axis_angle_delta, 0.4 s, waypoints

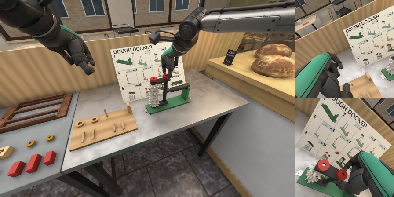R 653 15 189, 0 1 -100, 91 41 0, 14, tips 16 27 124, 15 68 125, 7 44 69, -10 42 62, -21 41 57. L 496 243 281, 13 -23 -97, -87 -50 0, 25, tips 16 -19 106, 16 -75 108, 7 -44 74, -10 -40 66, -21 -40 59. Base. Head 10 24. Camera 213 16 418, 75 16 -64, 17 -98 -5

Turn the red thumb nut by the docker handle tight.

right position: 0.0 0.0 0.0; rotation: 0.60 0.15 -0.78 0.2; gripper: 1.7; thumb: -1.3 -0.1 0.0; index: 1.2 0.2 0.0; middle: 0.0 0.0 0.0; ring: 0.0 0.0 0.0; little: 0.0 0.0 0.0
left position: 0.0 0.0 0.0; thumb: 0.0 0.0 0.0; middle: 0.0 0.0 0.0; ring: 0.0 0.0 0.0; little: -0.1 0.0 -0.1
base: 0.0 0.0 0.0
head: -0.1 0.0
